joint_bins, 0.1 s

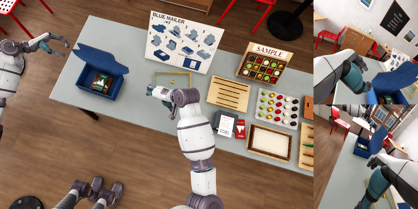R joints 59 52 -39 96 87 -73 -41, 689 -278 958, -1 0 -100, 36 93 -1, 119, tips 22 -23 146, 30 136 149, 6 137 150. L joints 46 33 -5 73 87 -63 11, 824 334 970, 3 -87 -49, -100 -3 1, 42, tips 21 -27 153, 30 -89 154, 6 -89 154. Torso joints 519. Base. Camera 375 -328 1936, 29 6 -96, 29 -96 2

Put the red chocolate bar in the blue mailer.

123 134 132 127 129 133 131 255 128 128 128 128 128 128 128 128 128 128 128 128 128 128 128 128 89 128 128 128 128 128 128 128 128 128 128 128 128 128
